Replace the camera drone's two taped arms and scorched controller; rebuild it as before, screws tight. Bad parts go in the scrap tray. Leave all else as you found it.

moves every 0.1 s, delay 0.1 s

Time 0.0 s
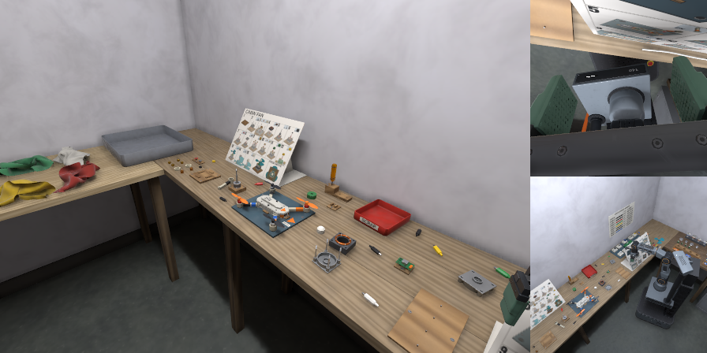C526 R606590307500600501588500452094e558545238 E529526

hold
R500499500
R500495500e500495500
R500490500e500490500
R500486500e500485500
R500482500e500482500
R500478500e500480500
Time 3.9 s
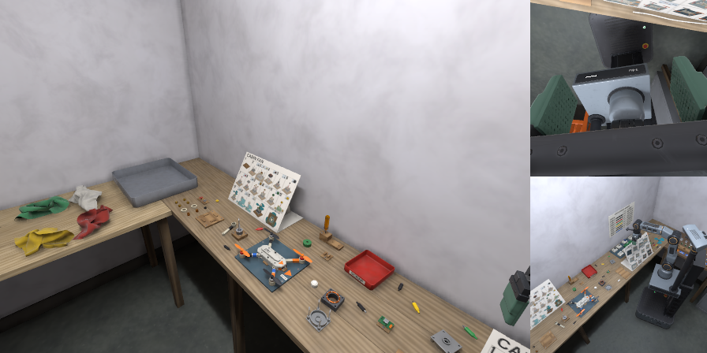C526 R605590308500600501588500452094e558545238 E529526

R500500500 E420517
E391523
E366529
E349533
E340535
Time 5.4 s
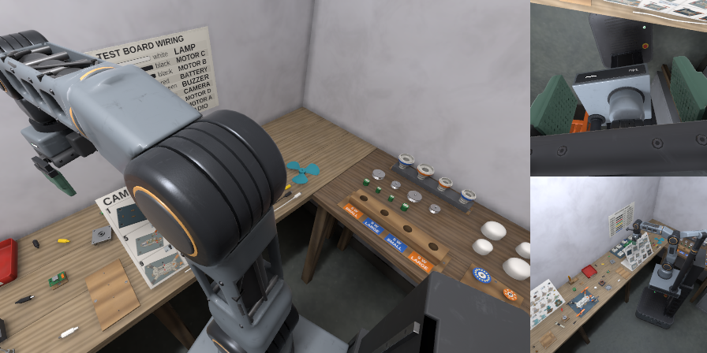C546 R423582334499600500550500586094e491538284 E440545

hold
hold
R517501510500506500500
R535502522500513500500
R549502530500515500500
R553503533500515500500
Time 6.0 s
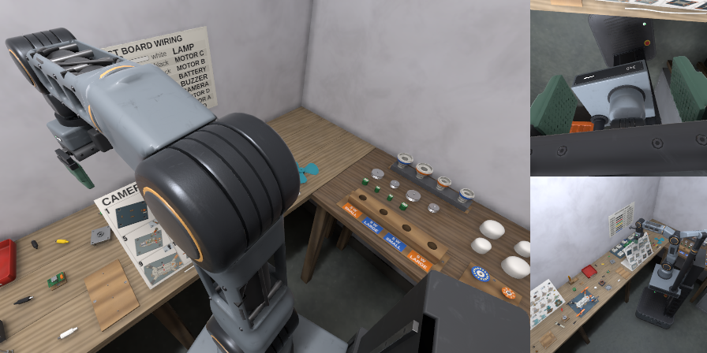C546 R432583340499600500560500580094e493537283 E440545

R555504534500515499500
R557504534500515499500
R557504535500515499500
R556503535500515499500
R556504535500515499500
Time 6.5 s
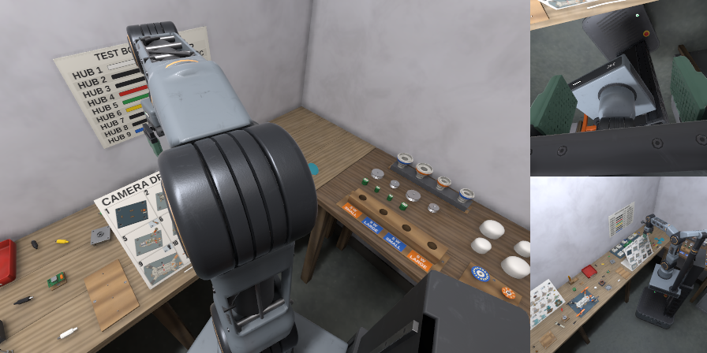C546 R462585358499600500580501560094e496537281 E440545

R557504535500515499500
R557504535500515499500
R556504535501515499500
R556504535501515499500
R555504534500515499500
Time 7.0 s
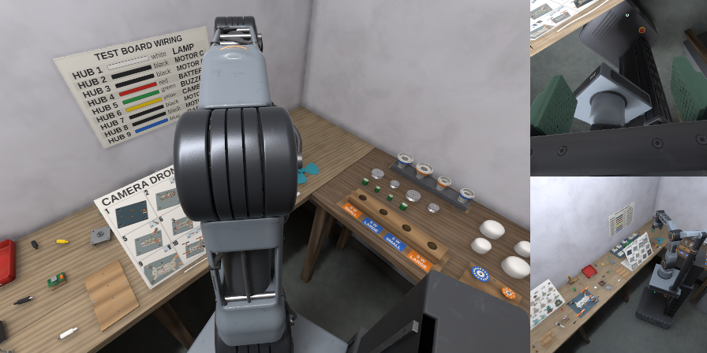C546 R492587376499600500593501536094e496538291 E440545

R549504531500515499500
R541504525500514499500
R524502514500509500500
hold
R500499501501501499500
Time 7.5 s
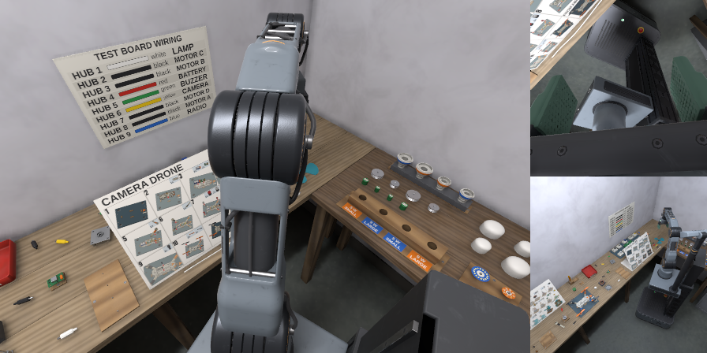C546 R511588388499600499599501514094e500542305 E440545

hold
hold
E502500
E516502
R500500500 E542504
E575508
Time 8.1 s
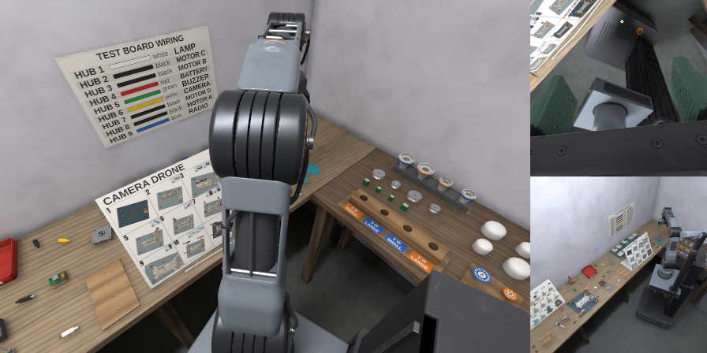C546 R514588388500600500599500512094e502542306 E441545

E607511
E631513
E645515
E647515
E637514
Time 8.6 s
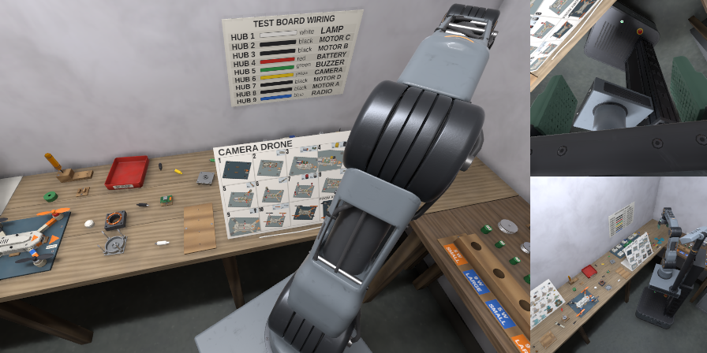C549 R596587359500600500591500458094e542540295 E473548

E616511
E585508
E550505
hold
hold
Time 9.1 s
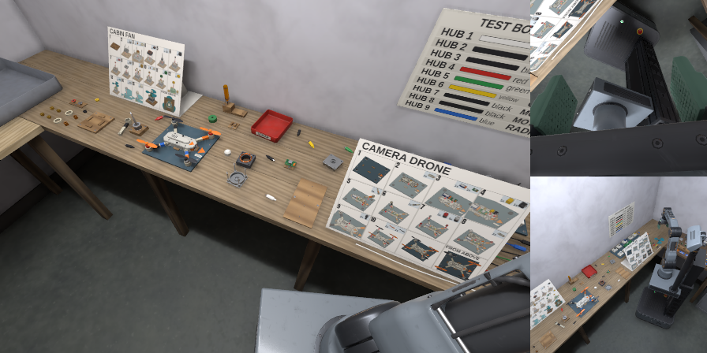C552 R652586286500600500553500415094e572539263 E506552

hold
hold
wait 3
B500500505
B500500513
B501500523
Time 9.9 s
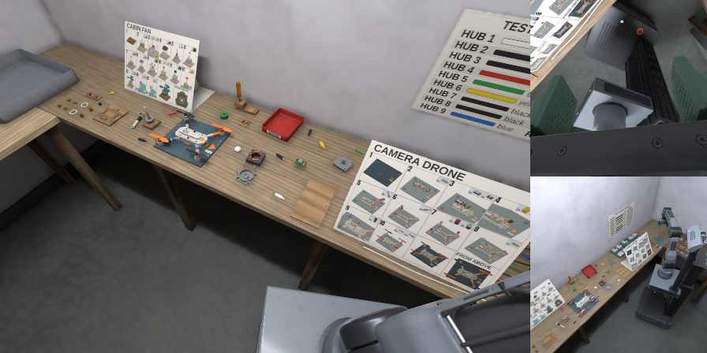C552 R654586281500600500550500414094e573539261 E508552

B501500532
R500500501 B501500540
B501500547
B501500554
R499500501500499500500 B501500561
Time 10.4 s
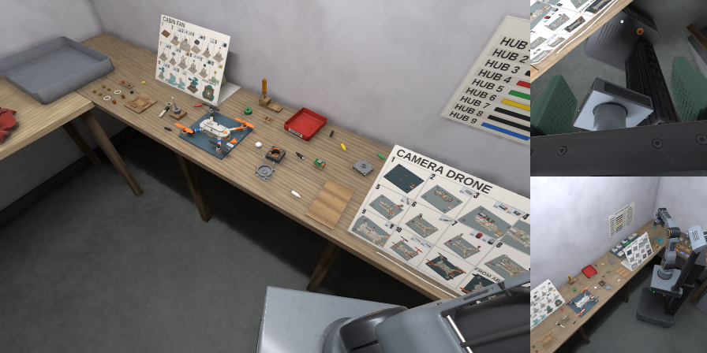C552 R654586282500600500550500414094e573539261 E508552

B502500567
B502500571
R500500501 B502500575
B502500579
B502500582
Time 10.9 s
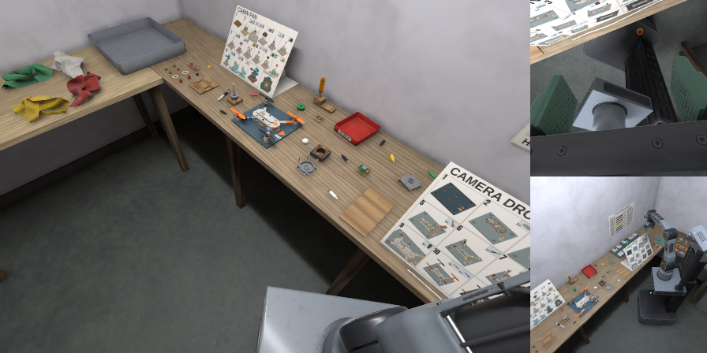C552 R654586282500600500551500414094e573539261 E508552

B502500583
B502500584
B502500583
B502500582
B502500579
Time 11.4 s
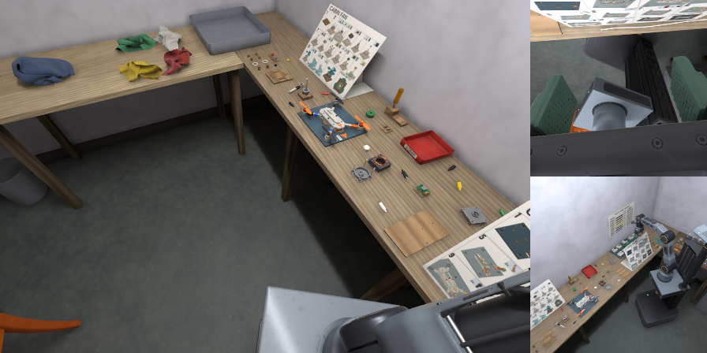C552 R654586282500600500551500414094e573539261 E508552

B502500576
B502500572
B502500567
B501500561
B501500554
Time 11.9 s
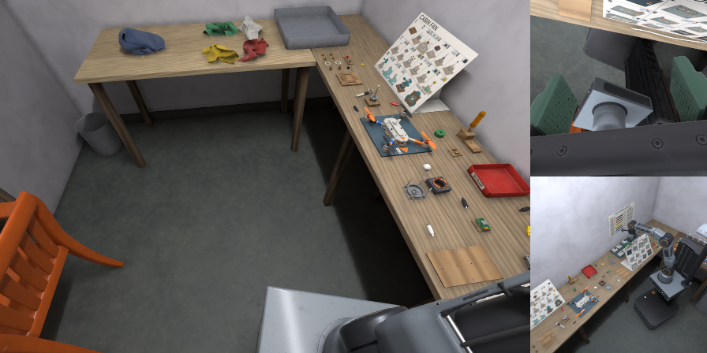C552 R654586282500600500551500414094e573539261 E508552

B501500546
R501500500 B501500539
B501500531
R500500499 B501500522
R500500499 B500500513
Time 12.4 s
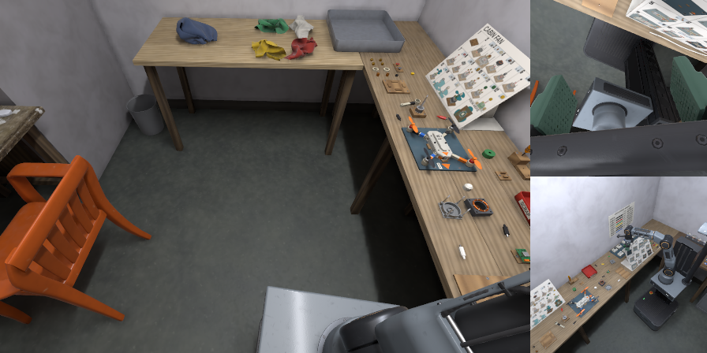C552 R654586282500600500551500414094e573539261 E508552

R500500499500501500500 B501500505
B505500501
B513500501
B522500504
B531500506
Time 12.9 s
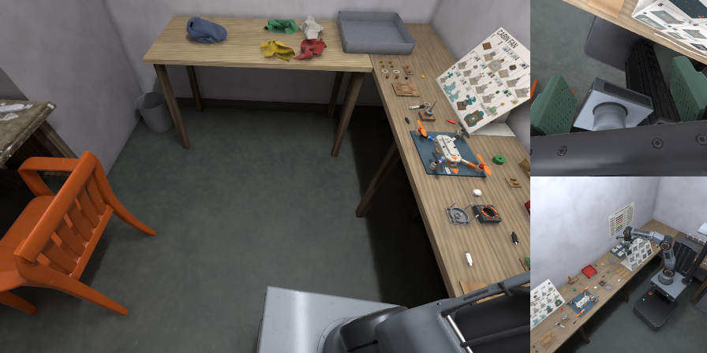C552 R654586282500600500550500414094e573539261 E508552

B539500508
B547501509
B553501510
B559501510
B563501510
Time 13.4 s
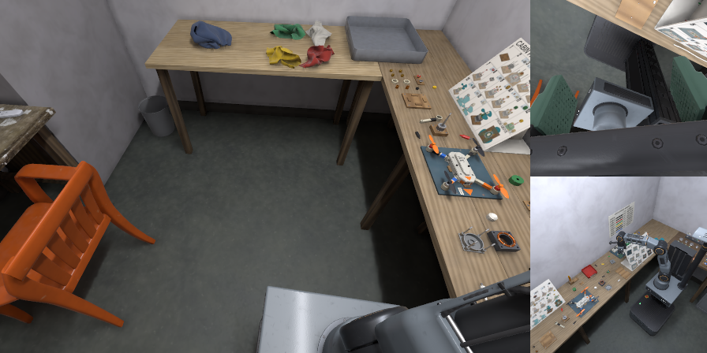C552 R654586282500600500550500414094e573539261 E508552

B567501511
B570501511
B571501512
B570501512
B569501511
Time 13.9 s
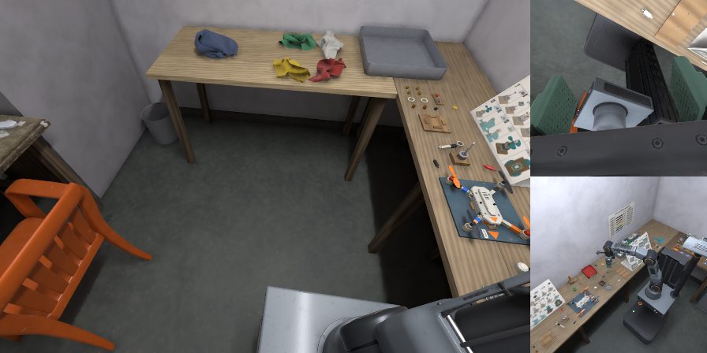C552 R654586281500600500550500414094e573539260 E508552

B567501511
B564501511
B559501510
B553500508
B547500507
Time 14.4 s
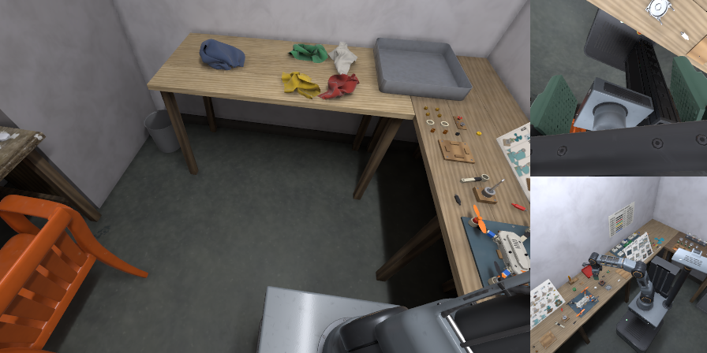C552 R654586281500600500550500414094e573539260 E508552

B540500507
B531500507
B523500504
B514500502
hold
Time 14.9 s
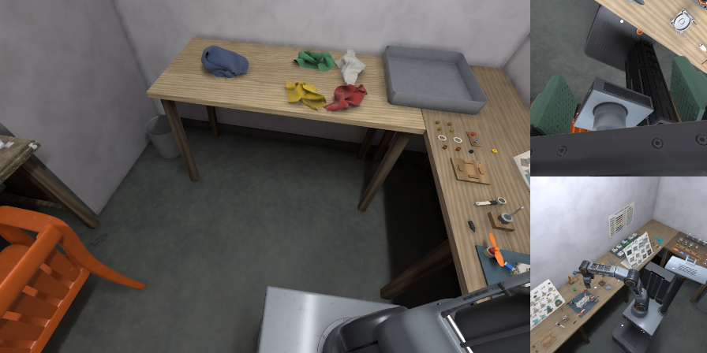C552 R654586281500600500550500414094e573539260 E508552

B501500497
B501500490
B503500482
B504500474
R501500499 B504500468
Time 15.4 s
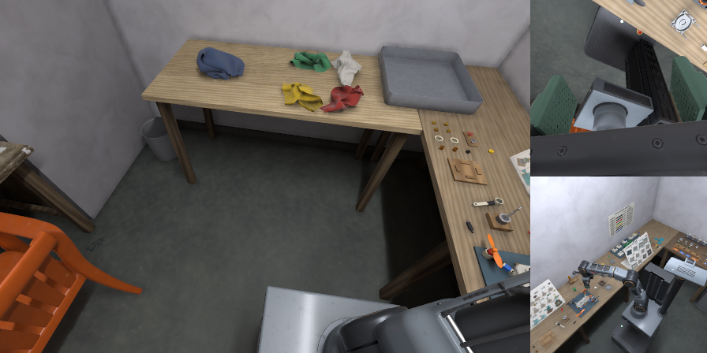C552 R654586281500600500550500414094e573539260 E508552

B505500462
R500500499 B507500456
B508500450
B509500444
B510499439
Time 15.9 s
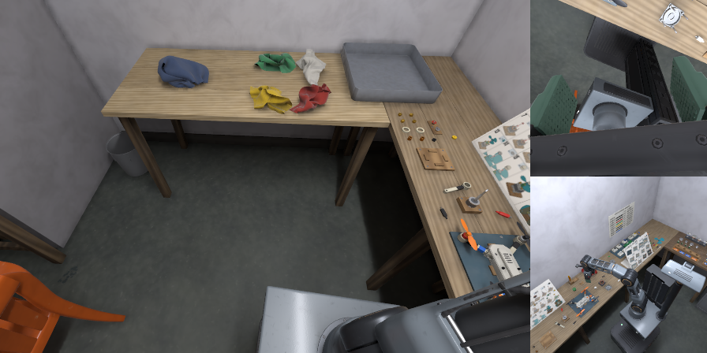C552 R654586281500600500550500414094e573539260 E508552

B511499434
B511499431
B511499427
R500500499 B512499423
B513499419
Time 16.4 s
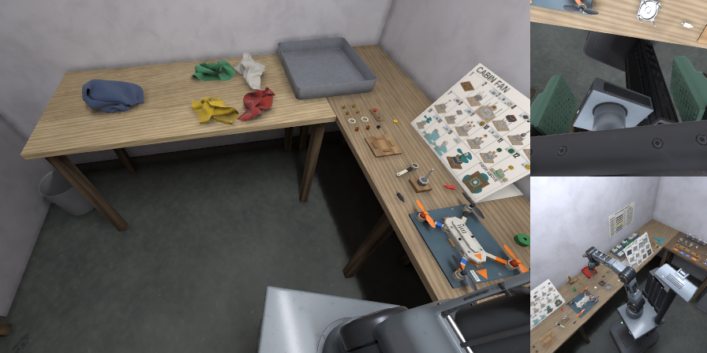C552 R654586281500600500550500414094e573539260 E508552

B513499417
B513499416
B514499415
B514499414
B514499413
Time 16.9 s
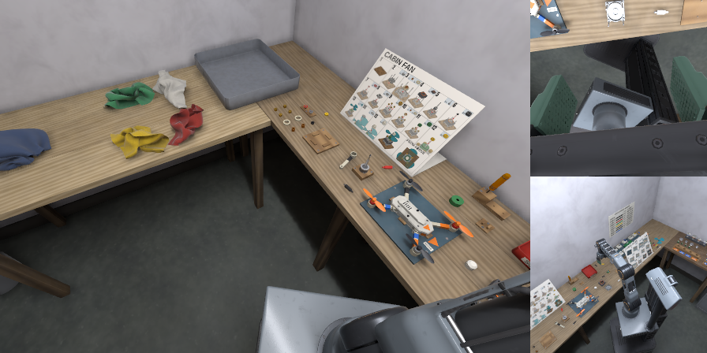C552 R654586281500600500550500414094e573539260 E508552

B513499414
B513499416
B513499418
B513499420
B512499422
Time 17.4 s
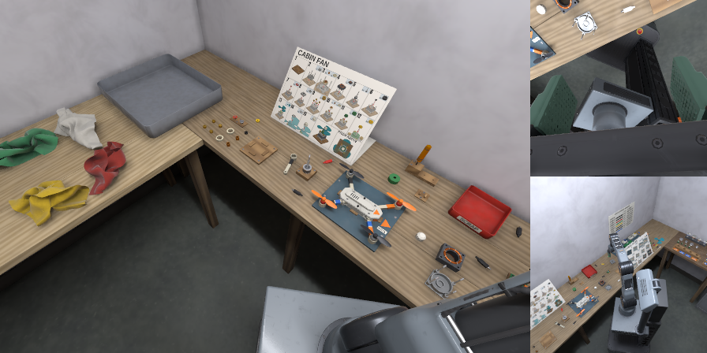C552 R654586281500600500550500414094e573539260 E508552

B512499426
B511499430
B511499435
B510499440
B509499445
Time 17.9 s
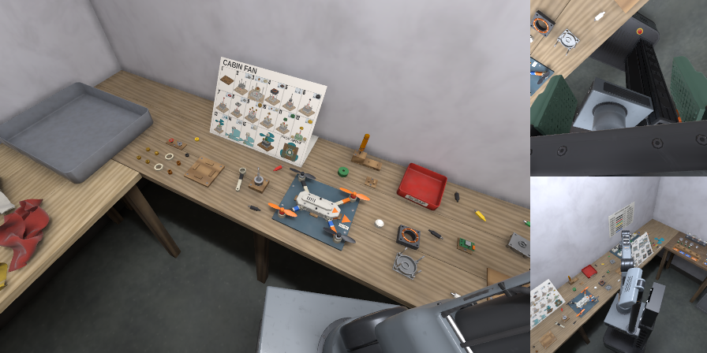C552 R654586281500600500550500414094e573539260 E508552

B508499451
R500500500 B507499457
R500500501 B506499463
B505499469
B503499475
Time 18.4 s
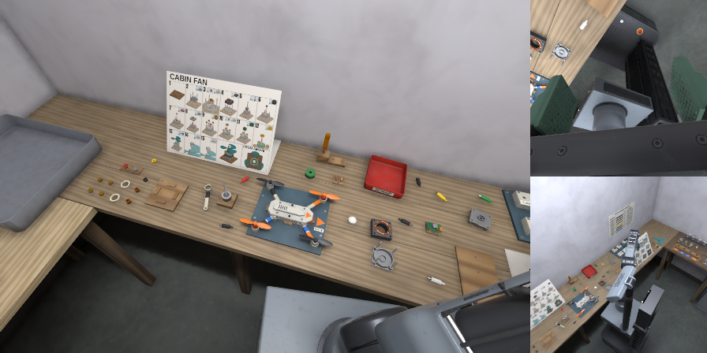C552 R654586281500600500550500414094e573539260 E508552

B502500483
R500500501 B502500489
hold
R500500501
hold
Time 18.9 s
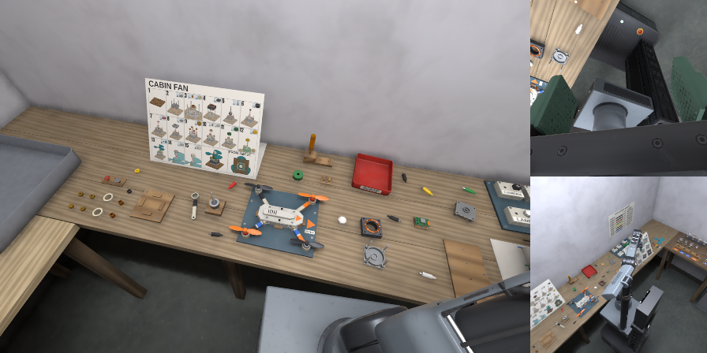C552 R654586282500600500550500414094e573539260 E508552

hold
hold
B501500500
B508500500
B516500500
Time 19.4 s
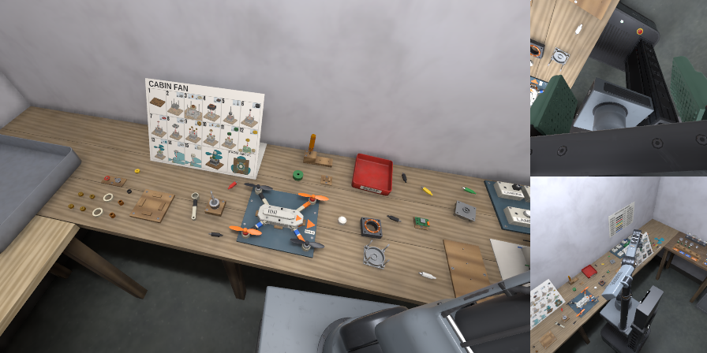C552 R654586282500600500550500414094e573539261 E508552

B518500501
B511500501
hold
hold
hold
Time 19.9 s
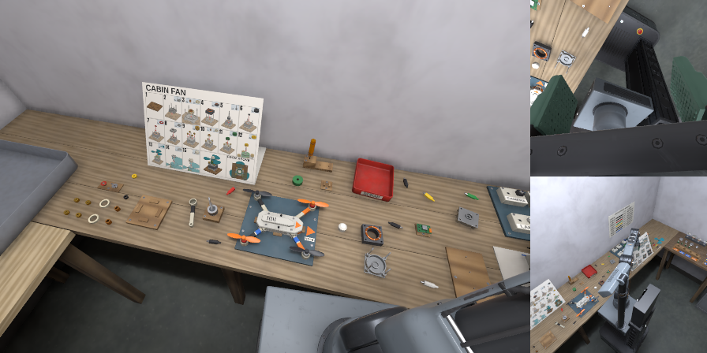C552 R654586282500600500550500414094e573539261 E508552

hold
R486508513500496500460 B500500500
R472516527500493500460
R462521538500492500460
R459523541500492500500
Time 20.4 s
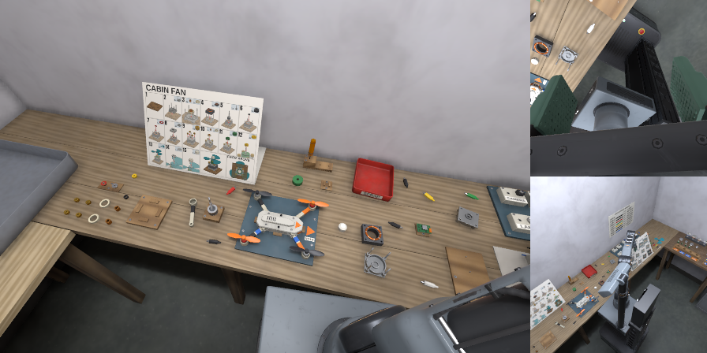C552 R646590289500600500556500417092e569538261 E508552

R457525542500491500460
R456525543500491500460
R456525543501492500468
R457525543501492501500
R457525543500491501500
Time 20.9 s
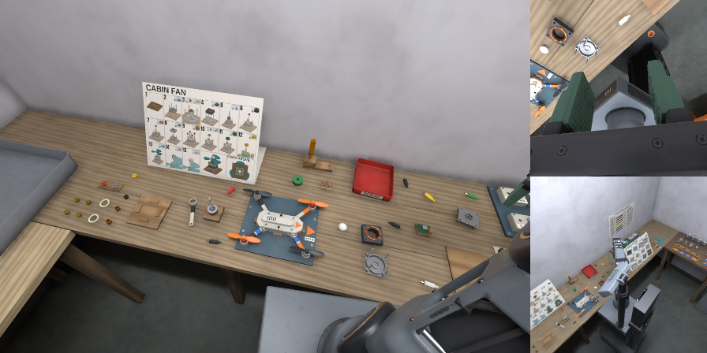C552 R623604312500600499568499427050e559536262 E508552

R456526543500491500500
R456526543501492500500
R457525543501492500500
R457525544500491501500
R457526544500491501500
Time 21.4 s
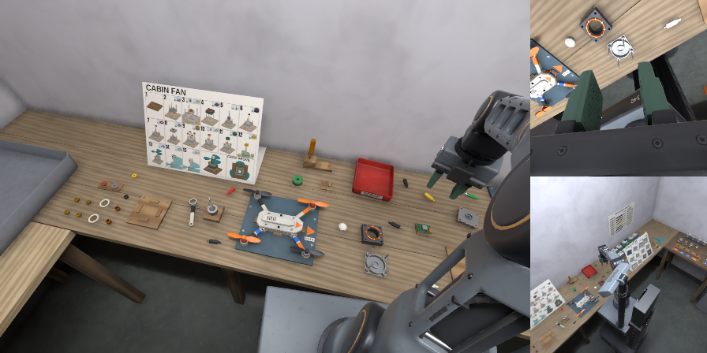C552 R600618335500600499579499439038e557537269 E508552

R457526544501492500500
R457526543501492500500
R457525543501491501500
R457526544501491501500
R457526544501492500500
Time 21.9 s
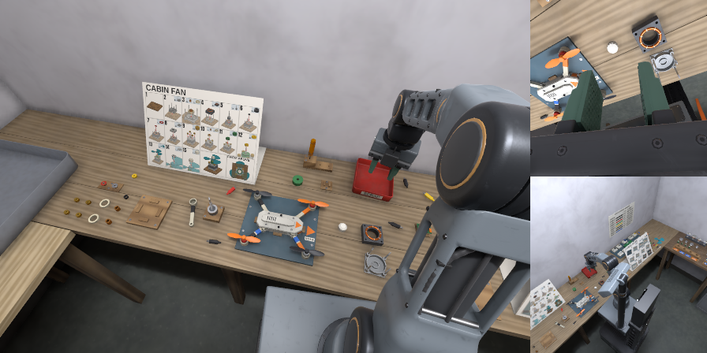C552 R577632358500600499588500452038e557542285 E508552

R456526544501492500500
R456526544500491500500
R457526544500491501500
R458526543501492501500
R461525540501492500500
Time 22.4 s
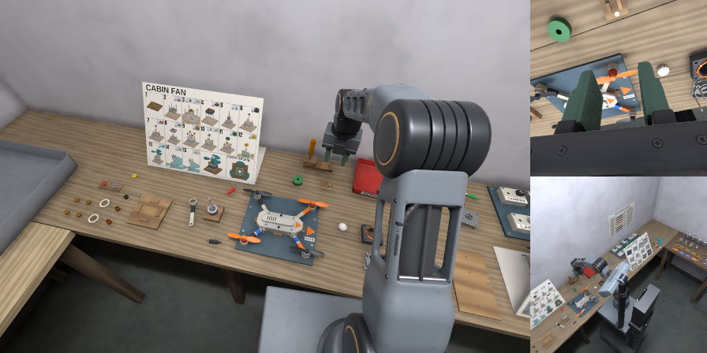C552 R553645381500600498594499467038e551554306 E508552

R467521534501491500500
R475515526501492501500
R487508515501495501500
hold
R500500501
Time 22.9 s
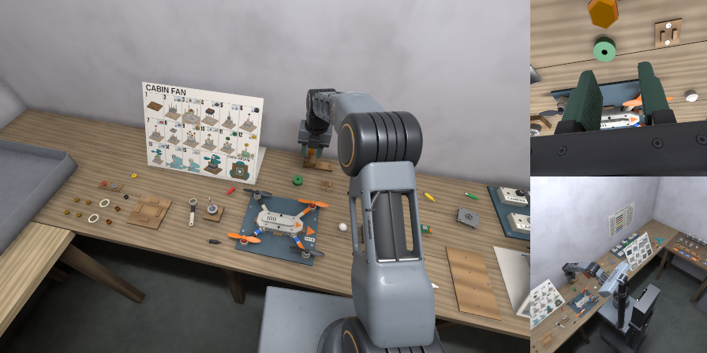C552 R540653394500600499598500479038e544568318 E508552

hold
R501501502
R503509511
R505516519501501500500
R506520522
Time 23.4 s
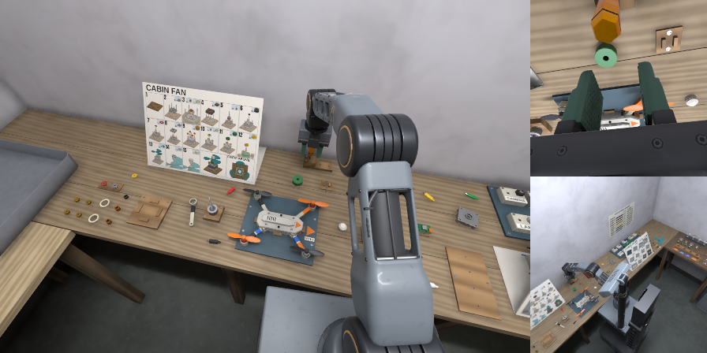C552 R541656398500600500598500478038e544571320 E508552

R506517521501501499500
R505514518
R503510515
R503507512
R503506510
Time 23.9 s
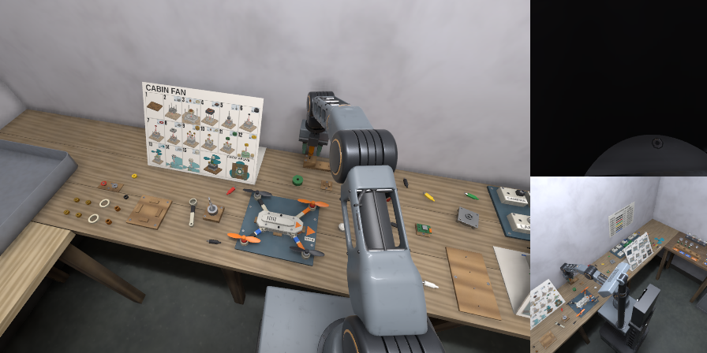C552 R543663407501600500597499477038e545585327 E508552

hold
R500501502
hold
hold
R500500500500500500462
hold
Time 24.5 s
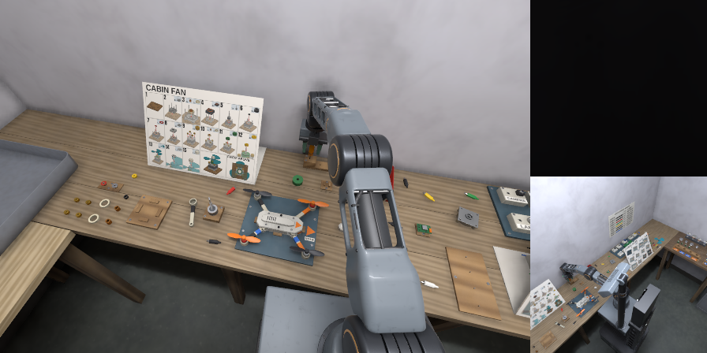C552 R544664409501600501597499477038e545589329 E508552

hold
hold
hold
hold
hold
hold
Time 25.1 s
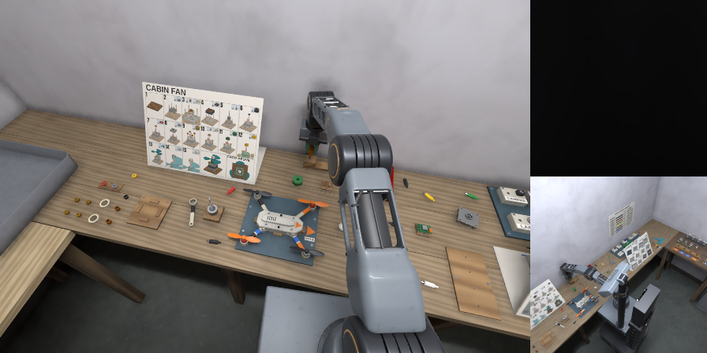C552 R544664409501600501597500477017e545589329 E508552

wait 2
R500489500
R500477500
R500469500
R499469498500503500500
R494472486500521500500
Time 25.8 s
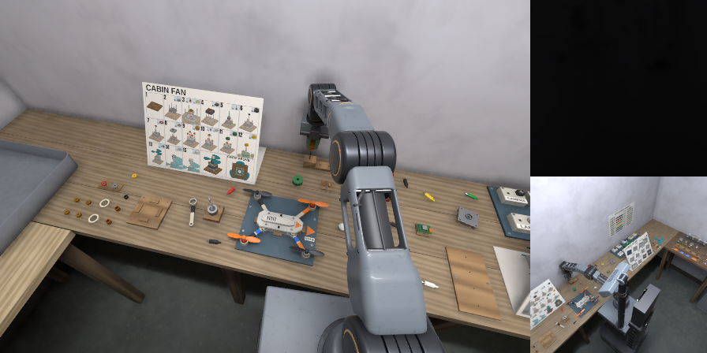C552 R544656409501600501597500477016e545586327 E508552

R486476471500540500500
R479482456500549500500
R474490446499551500500
R473495442499551500500
R472498441499551499500
